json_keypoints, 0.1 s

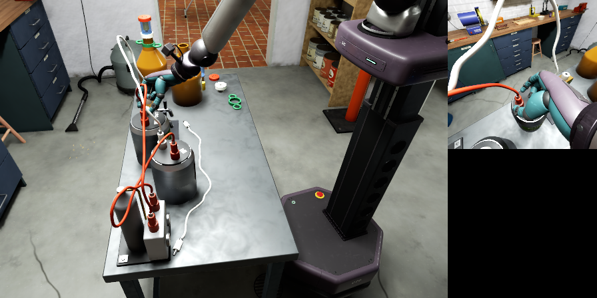R 726 -137 225, 54 34 -77, 51 -86 -1, 22, tips 15 21 124, 16 72 125, 7 44 73, -10 41 62, -22 40 56. Base. Camera 754 671 726, -24 -72 -65, -95 32 0
{"arm": {"points": [660.6, -177.1, 316.9, 714.9, -118.7, 224.8, 736.3, -154.4, 224.2], "thumb": [15.4, 21.3, 124.4], "index": [15.6, 72.3, 125.1], "middle": [6.5, 43.7, 73.3], "ring": [-10.1, 41.2, 62.3], "little": [-22.0, 40.0, 56.5]}, "base": [0.0, 0.0, 0.000]}

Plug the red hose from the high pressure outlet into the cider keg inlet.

{"arm": {"points": [653.8, -181.7, 326.0, 708.1, -123.4, 234.0, 729.3, -158.7, 233.4], "thumb": [15.6, 21.4, 124.0], "index": [15.8, 71.6, 125.1], "middle": [6.5, 44.0, 73.4], "ring": [-10.1, 40.9, 63.7], "little": [-21.6, 39.7, 57.7]}, "base": [-0.1, 0.0, 0.001]}
